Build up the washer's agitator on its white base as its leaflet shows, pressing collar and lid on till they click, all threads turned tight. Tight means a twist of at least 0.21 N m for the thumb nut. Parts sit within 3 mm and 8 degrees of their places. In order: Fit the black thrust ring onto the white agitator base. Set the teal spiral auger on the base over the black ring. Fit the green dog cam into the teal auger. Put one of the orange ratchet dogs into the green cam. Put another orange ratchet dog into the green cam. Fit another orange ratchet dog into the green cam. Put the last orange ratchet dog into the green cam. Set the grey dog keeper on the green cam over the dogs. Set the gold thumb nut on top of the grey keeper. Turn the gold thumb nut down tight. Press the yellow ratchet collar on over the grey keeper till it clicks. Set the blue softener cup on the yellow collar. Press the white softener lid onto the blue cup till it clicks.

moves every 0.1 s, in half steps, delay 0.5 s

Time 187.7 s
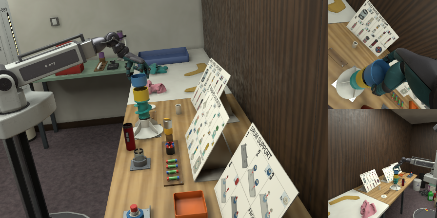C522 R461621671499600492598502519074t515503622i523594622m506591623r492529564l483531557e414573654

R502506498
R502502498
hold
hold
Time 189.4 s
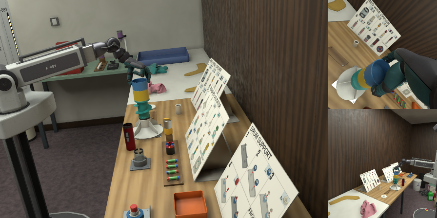C522 R461627671500600493598502519080t515500622i524597621m507594623r492529565l483531556e413578654

R500440496t500505500i500496501m500496500
R502434502t500508500i500494502m500492500l500501503
R502450528500496500500t500510500i500491502m500490500
R503478556500490500500t500511500i500492502m500489500
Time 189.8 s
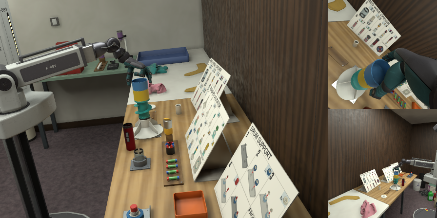C522 R461627671500600493598501519093t515493622i524603619m507602623r492530573l483530564e413578654

R503522578502486500500t500511500i500492502m500489500
R501560590504484502500t500510500i500491501m500489500
R501578592504484502500t500507500i500490501m500489500
R501582594504484500500t500506500i500489500m500489500
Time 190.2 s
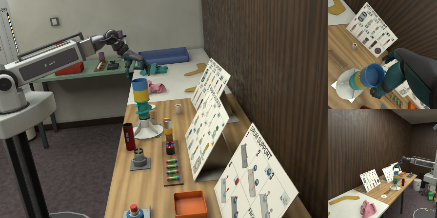C522 R461616672500600493598501519086t515497622i524598621m507598623r492531579l482532570e413569654

R501582594504484498500t500505500i500491500m500494500
R501582596504482500500t500506500i500493500m500496500
R501582594504482500500t500506500i500495500
R503580594504484500500t500500499i500495499m500496499r500500499l500501500
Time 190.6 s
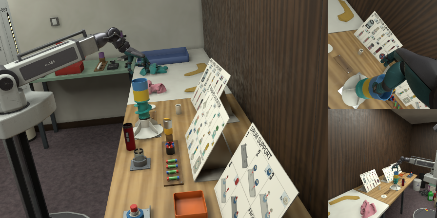C522 R461619687500600494596502528061t515510622i524588623m507584623r492531579l482532570e415572665

R501580594504484500500t500496500i500499500m500500499
R501582594504484500500t500499500m500501500
R501582594504482500500t500504500l500500501
R503580594504482500500t501509498i500497499m500497499r500500499l501500500
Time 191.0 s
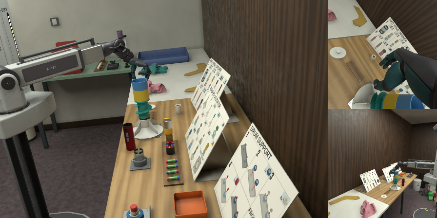C522 R461636708500600495592501539043t515517622i524576623m507574623r492531579l482532570e418586680

R503582594504484500500t500503500i500500499m499500500r499500500l500500501
R501582594506484502500i500501500
R501580584504486502500m500502501
R501576568504488500500
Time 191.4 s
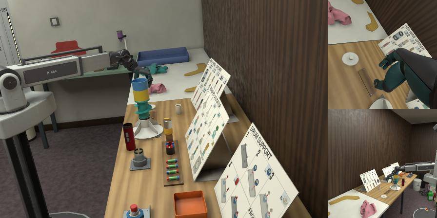C522 R462653728501600496587501550041t515517622i524573623m507573623r492531578l482533570e421600696

R503564540504492500500r500500499l501500500
R502548516
R500526502
R500508498
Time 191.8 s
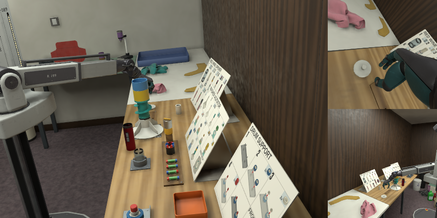C522 R462670749500600498580501560035t515522622i524572623m506572623r491531578l481532571e425615712

hold
hold
R504516494
R506534492
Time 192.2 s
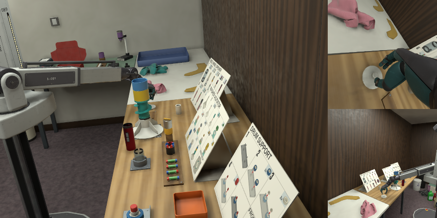C522 R462684759500600500576501565037t515522622i524573623m506574623r491531578l482532570e427627720

R504538494
R502528496
R502516498
hold
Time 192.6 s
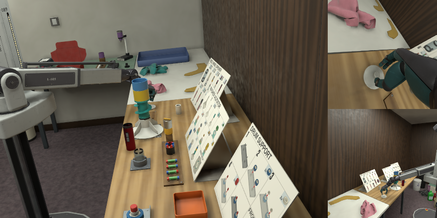C522 R462685759500600500576500565037t515522622i524573623m506574623r491531578l482532570e427628720

Rt500501500
Rt500504500i500495500m500496500
Rt500505500i500493500m500494500
Ri500493500
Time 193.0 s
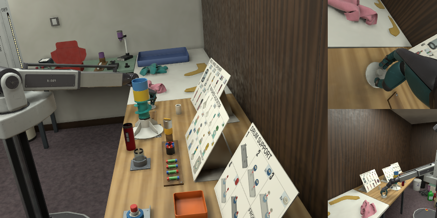C522 R462692758500600500576500565037t515522622i524573623m506574623r491531578l482532570e428634719

Rt500506500i500493500m500494500
Rt500506500i500493499m500494500
Rt500506500i500494499m500494500
Rt500506500i500499500m500494500
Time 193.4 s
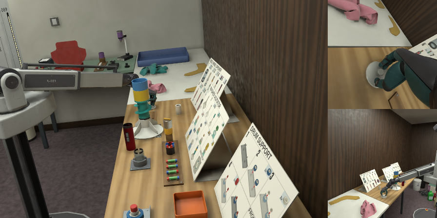C522 R462692758500600500576500565035t515521622i524571623m506572623r491531578l482532570e428635720

Rt500507499i500501500m500494499
Rt500508499m500499499
Rt500509499
R500504496
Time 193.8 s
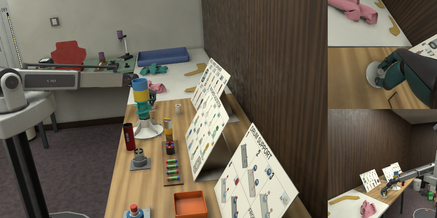C522 R462692758499600500576500565024t515524623i524563623m506564623r491531578l482532570e428635720

Rt500507500
Rt500507499
Rt500508499
Rt500508499
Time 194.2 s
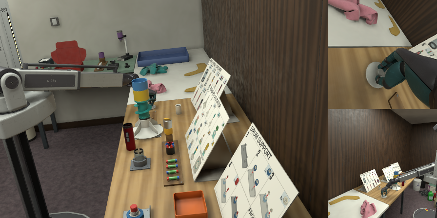C522 R462692759500600500576500565019t515529622i524563623m506562623r491531578l482532570e428635720

Rt500503499i500498500
Rt501508497i499494499m500494498r500500498l501500499
Rt501514494i498490498m499491496r501499496l501499496
Rt502520492i498489497m499489495l502499496
Rr500499496l502499496
Rr500499496l502500496
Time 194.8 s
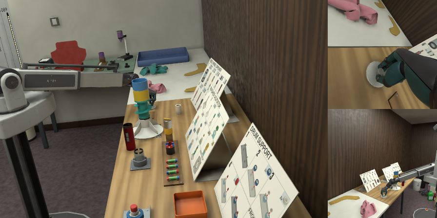C522 R462692758499600500576500565017t515532623i524564623m506564623r491531578l482532570e428635720

Rt502518493r500499496l501499496
Rr500499496l501499496
Rr500499496l501499496
Rr500499496
R500490496i498489497r500499496l500500498
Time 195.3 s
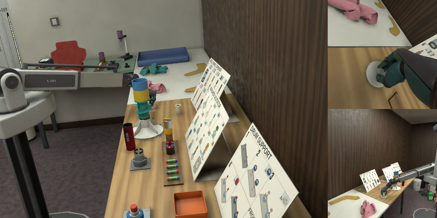C522 R462692759500600500576500565014t515533622i524563623m506562623r492530574l483531565e428635720

R500466496r500499496
R500432498
R500402498r500500497l500501499
R502386492
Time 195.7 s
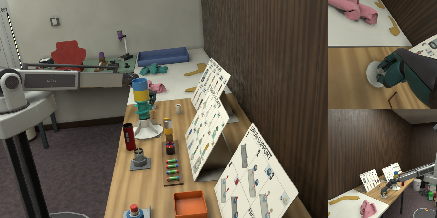C522 R462693759500600500576500565014t515533622i524563623m506562623r492529570l484530560e428635720

R504378484
R508382470500504500500r500501498
R511388448500508500500
R517400426500510500500
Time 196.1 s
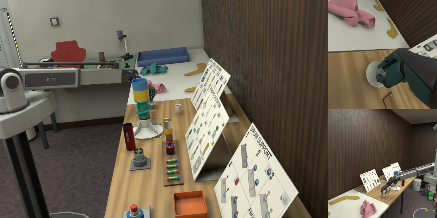C522 R462683758500600500576500565014t515533622i524562623m506562622r492528567l483530558e427629719

R519414412500510500500
R519424402500512500500
R517428398500514502500
R515430392498514502500
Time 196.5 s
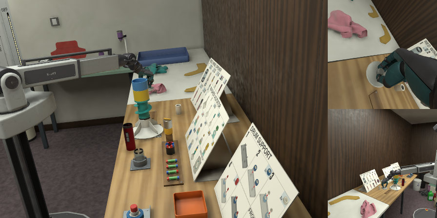C522 R463658754500600500577500563014t515533622i524562623m506562622r492529565l483531557e427607716

R509434392498512500500
R503436390500512500500
R497436388500512500500
R493440388498512502500
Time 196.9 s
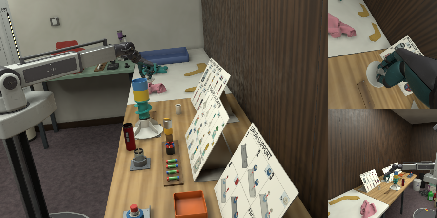C522 R467640735500600501582499557014t515533622i524562623m506562622r492529565l483531557e427591701

R489442390498512502500
R487444392498512500500
R485444392498510500500
R485448394500510500500
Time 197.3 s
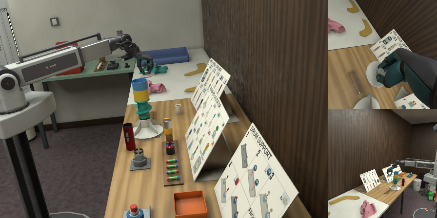C522 R468626713500600501587499549014t515533622i524562623m506562622r492529565l483531557e426579683

R487456398500510502500
R491480420498508502500
R495512454
R500524480498502500500
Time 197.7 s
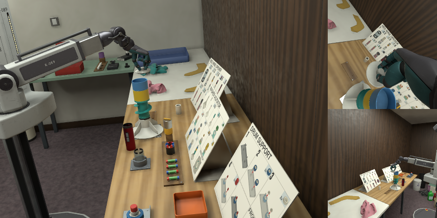C522 R465613691500600501591500541014t515533622i524562623m506562622r492529565l483531557e421569664

R502516492
hold
hold
R500498498
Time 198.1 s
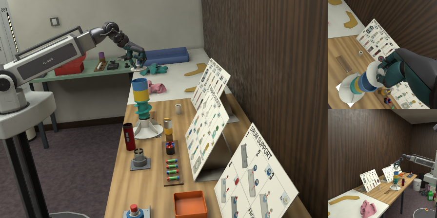C522 R462607672500600501593500536014t515533622i524562623m506562622r492529565l483531557e416562649

hold
hold
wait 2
R500518498502500500500
R498536498502500502500t501517494i498489497m500491497r499500498
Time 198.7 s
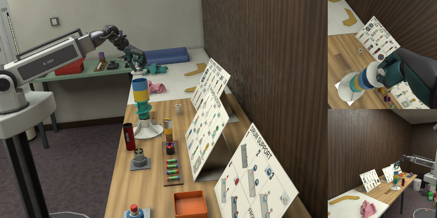C522 R462610671500600500594500535014t515533622i524562623m506562622r492529565l483531557e415565647

R498540496502500502500
R500534496
R500526496502500500500
R500520498
R500516498
R502516496
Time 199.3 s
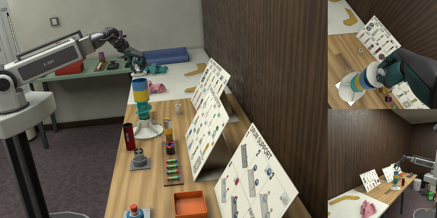C522 R461613671499600501594500535014t515533622i524562623m506562622r492529564l483531557e415568647

R502516496
R502520498
R502520498t503519493i498490498
hold
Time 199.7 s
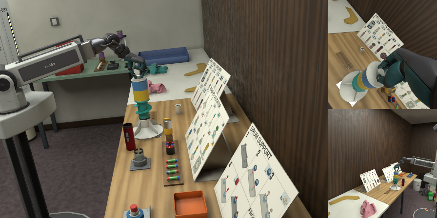C522 R461619671499600502594500535014t514533622i524562623m506562623r492529564l483531557e415573646

R502514498
R502508498
R502504498
R500500496
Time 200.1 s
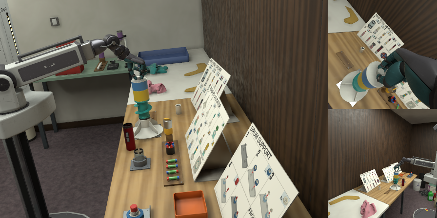C522 R461620671499600502594500535014t514533622i524562623m506562623r492529564l483531557e415574647

R500498496
hold
hold
Rt502510497i499496499m500496498r500500499
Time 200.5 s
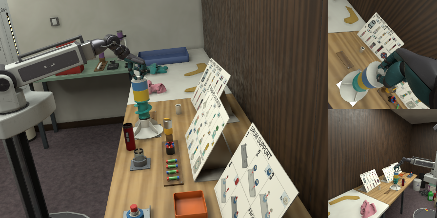C522 R461620671499600502594500535014t514533622i523562623m506562623r492529564l483531557e415574647

Rt500501500i500501500m500501500r500500501l500500501
Rt500499500r499500500l499500500
Rr500500499l501500500
Rt500499500i500501500m500501500r500500499l501500500
Rl501500500
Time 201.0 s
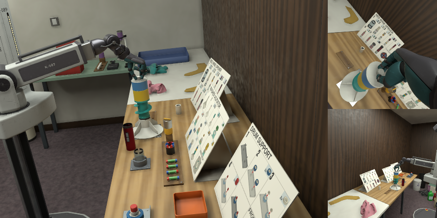C522 R461620671499600502594500535014t514533622i523562623m506561623r492529564l483531557e415574646

Rt500495500i500505500m500505500r500500501l500500501
Rt501491499i500508500m500508500r500501505l500500502
Rt501490500i500509500m500509500r500501506l500501507
Rt501494500l500501510
Rr499502508l500501509
Rr500501503
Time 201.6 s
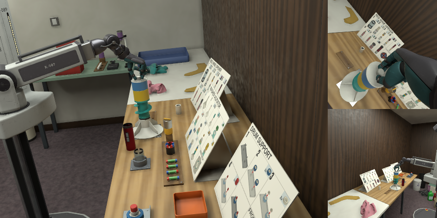C522 R461620671499600502594500535019t514530622i524564623m506564623r492529565l483531556e414574646

Rr500501503
Rr500501503l500501502
R502490498t500501500l500501502
R500472498l500501502
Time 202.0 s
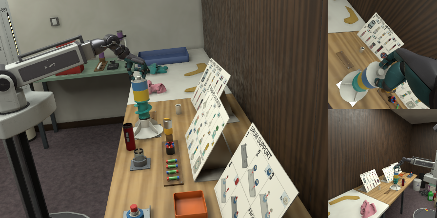C522 R461620671499600502594500535038t515521622i524573623m506574623r492530571l482531564e414574646

R496452494t500498500i500503500m500503500l500500502
R490434490t500494500i500506500m500506500
R482426488
R474424486
R476434484
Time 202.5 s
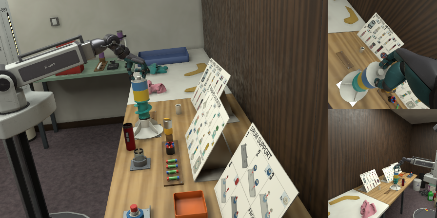C522 R461620671499600502594500535039t515521622i524574623m506574623r492531577l482532569e415573646

R482448486
R490468490
hold
R500498498
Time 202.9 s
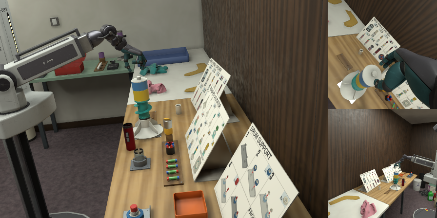C522 R459607670500600502594500535048t515517622i524579623m506579623r492532578l482532570e413563645

hold
hold
hold
hold
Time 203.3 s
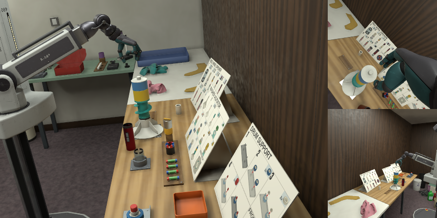C522 R454596668500600502594500535050t515515622i524580623m506580623r492532578l482532570e409554644

hold
hold
hold
hold
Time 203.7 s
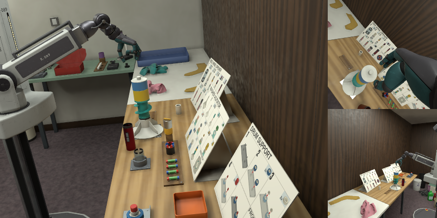C522 R454595668499600502594500535050t515515622i524580623m506580623r492532578l482532570e409554644

hold
hold
hold
hold
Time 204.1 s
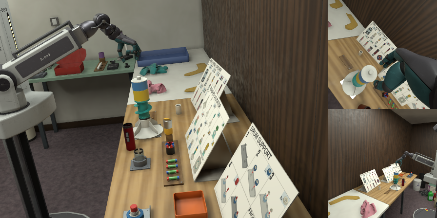C522 R454595668499600502594500535050t515515622i524580623m506580623r492532578l482532570e409554644

hold
hold
hold
hold
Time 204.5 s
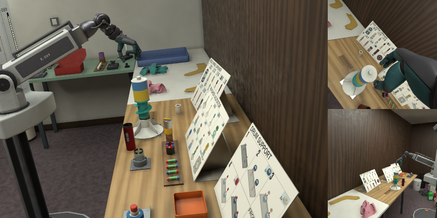C522 R454595668499600502594500535050t515515622i524580623m506580623r492532578l482532570e409554644

done
